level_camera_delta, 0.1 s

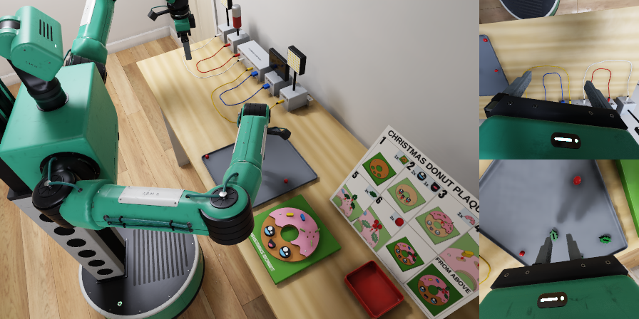R 7 868 700, 0 100 -1, 0 -1 -100, 30. L -232 666 1085, 0 100 0, -21 0 98, 110. Base. Camera 925, -4 77 63, 100 6 0

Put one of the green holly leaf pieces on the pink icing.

R494515514501500500500 L500500499500500500500 B500500500
